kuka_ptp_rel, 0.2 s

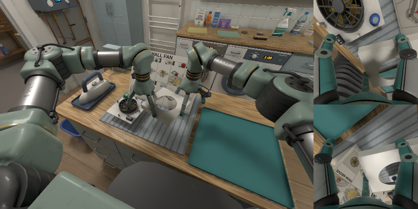R joints 93 -3 -94 57 -120 107 91, 574 62 128, 0 -1 -100, -43 90 -1, 142, tips 0 -82 147, 71 41 147, -71 41 147. L joints 96 48 -97 106 -120 105 20, 485 250 128, -1 0 -100, 100 -8 0, 142, tips 0 82 147, 71 -41 147, -71 -41 147. Torso joints 360. Base. Head 22 45. Camera 103 34 568, 65 26 -71, 38 -93 0

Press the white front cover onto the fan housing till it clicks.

R: PTP_REL {A1 -0.02, A2 -0.45, A3 -0.12, A4 -0.71, A5 0.03, A6 0.06, A7 -0.29}
L: PTP_REL {A1 -0.10, A2 0.19, A3 -0.01, A4 -0.21, A5 0.08, A6 -0.15, A7 -0.33}
SET_base({forward 0.5, left 1.9, turn_left 0.23})
